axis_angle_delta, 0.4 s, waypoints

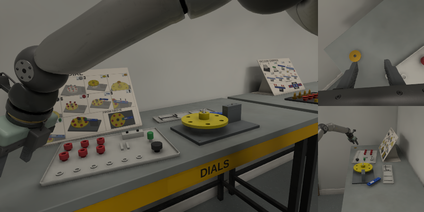R 723 -429 83, 43 -36 -82, -63 -77 1, 52. Camera 587 10 260, -42 -88 -22, -89 44 -6

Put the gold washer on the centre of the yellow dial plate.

position: 6.3 0.8 -2.7; rotation: -0.20 -0.33 0.92 10.6
